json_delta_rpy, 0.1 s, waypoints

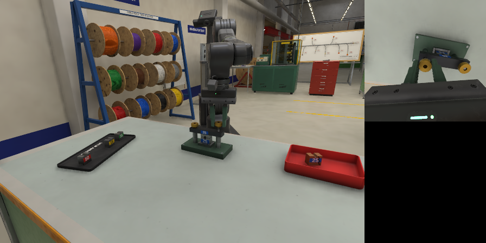R 585 -131 1033, -1 0 -100, -38 -92 0, 27. Base. Camera 1241 -298 1257, -95 6 -30, 8 100 -5

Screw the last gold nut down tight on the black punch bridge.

{"arm": {"position": {"x": 0.0, "y": -0.1, "z": -13.7}, "rotation": {"roll": 0.0, "pitch": 0.0, "yaw": -0.1}, "grip": 0.00}, "base": {"forward": 0.1, "left": 0.2, "turn_left": 0.0}}
